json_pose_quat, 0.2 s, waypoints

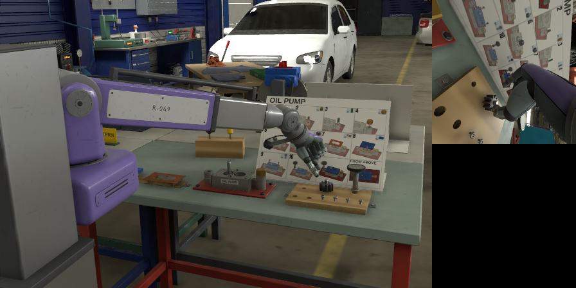R 655 -438 84, 2 -48 -88, 100 3 0, 28, tips 15 15 122, 15 80 123, 6 36 87, -8 31 78, -19 32 70. Base. Camera -775 -639 563, 90 34 -27, 34 -94 -3
{"arm": {"position": [0.655, -0.438, 0.084], "rotation": [0.177, 0.673, 0.697, -0.171], "gripper": 0.028, "thumb": [0.015, 0.015, 0.122], "index": [0.015, 0.080, 0.123], "middle": [0.006, 0.036, 0.087], "ring": [-0.008, 0.031, 0.078], "little": [-0.019, 0.032, 0.070]}, "base": [0.000, 0.000, 0.000]}

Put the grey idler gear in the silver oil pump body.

{"arm": {"position": [0.648, -0.466, 0.069], "rotation": [0.172, 0.708, 0.660, -0.184], "ring": [-0.008, 0.030, 0.077], "little": [-0.018, 0.032, 0.071]}}
